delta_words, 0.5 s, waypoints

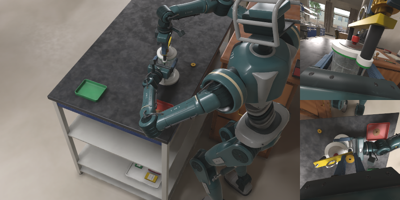R 43 1159 1315, 0 100 0, -28 0 -96, 24. L 56 1267 1375, 42 -2 91, 91 0 -42, 89. Base. Camera 1415, -2 76 65, 100 3 0

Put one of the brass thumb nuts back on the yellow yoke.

R right 1 down 1 near 1 cw 30 close 10 L right 0 tipaway 0 close 9 B500500500
